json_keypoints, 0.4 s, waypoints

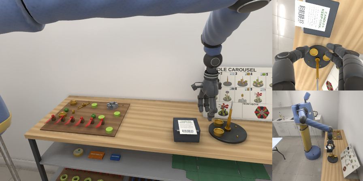R 783 -618 134, 1 -1 -100, 88 47 1, 54, tips 0 -39 177, 15 38 178, -15 37 178. Base. Camera -93 -703 638, 80 43 -41, 45 -89 -5
{"arm": {"points": [781.7, -616.6, 254.2, 750.8, -634.9, 133.9, 815.8, -600.1, 134.6], "thumb": [0.0, -38.8, 176.8], "index": [15.2, 37.6, 178.3], "middle": [-15.2, 37.2, 178.4]}, "base": [0.0, 0.0, 0.000]}

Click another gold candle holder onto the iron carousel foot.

{"arm": {"points": [750.3, -454.8, 252.6, 722.8, -478.6, 132.5, 779.5, -431.7, 132.8], "thumb": [0.0, -38.7, 176.9], "index": [15.2, 37.5, 178.4], "middle": [-15.2, 37.1, 178.5]}}
